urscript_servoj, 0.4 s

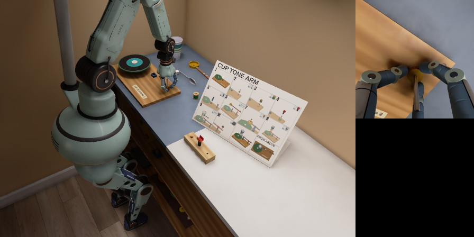R joints -13 23 130 -8 17 107, 346 83 854, 4 0 -100, 6 -100 0, 28, tips 0 -22 146, 22 4 146, -14 17 146. Torso joints 272. Base. Camera -255 -906 1716, 41 60 -69, 84 -55 3
servoj([-0.2254, 0.3966, 2.2745, -0.1432, 0.2951, 1.8744])
rq_move(205)
set_thumb([0.000, -0.022, 0.146])
set_index([0.022, 0.004, 0.146])
set_middle([-0.014, 0.017, 0.146])
set_torso([0.272])
set_base([0.000, 0.000, 0.0000])

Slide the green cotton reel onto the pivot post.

servoj([-0.2255, 0.3964, 2.2746, -0.1443, 0.2952, 1.8746])
rq_move(174)
set_thumb([0.000, -0.031, 0.146])
set_index([0.028, 0.015, 0.146])
set_middle([-0.026, 0.016, 0.147])
set_base([0.000, 0.000, -0.0001])
